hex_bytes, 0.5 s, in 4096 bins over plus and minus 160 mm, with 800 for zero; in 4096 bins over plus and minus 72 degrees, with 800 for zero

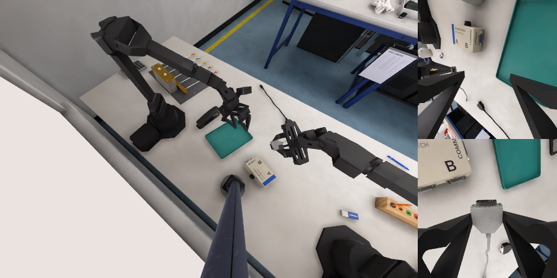R 286 537 224, -17 93 33, -31 -37 88, 39. L 136 518 297, 49 77 -41, -51 63 58, 66. Camera 646, 0 91 42, 100 0 0

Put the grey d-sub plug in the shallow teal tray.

C75BD99D887E85A9837A154CB3732C7386A2802006
